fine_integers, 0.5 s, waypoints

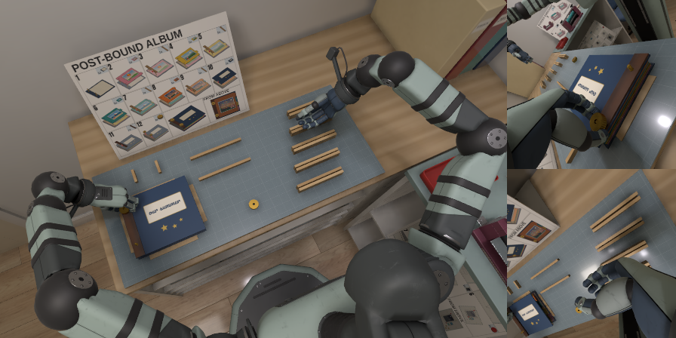R 508 -172 188, -2 96 -28, 16 -28 -95, 17, tips 13 24 104, 17 54 105, 3 54 105, -11 55 102. L 507 331 59, 0 0 -100, 26 96 0, 24, tips 12 -22 104, 19 -59 105, 6 -59 106, -9 -36 47. Base. Camera 154 119 952, 33 -15 -93, -40 -92 1
50763,-17174,18800,-18505,-1587,-961,1743,1279,2404,10414,1735,5404,10547,317,5410,10537,-1072,5491,10170,50749,33141,5866,-4157,-31092,31,2435,1225,-2179,10426,1947,-5869,10542,555,-5880,10595,-900,-3585,4662,0,0,0

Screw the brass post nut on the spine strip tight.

50761,-17193,18796,-18501,-1582,-966,1741,1295,2412,10416,1814,5479,10517,319,5368,10543,-1076,5496,10167,50664,33187,5853,12574,-28728,-20,2865,1234,-1879,10423,1950,-6019,10538,568,-6009,10589,-799,-3371,5244,-19,22,3
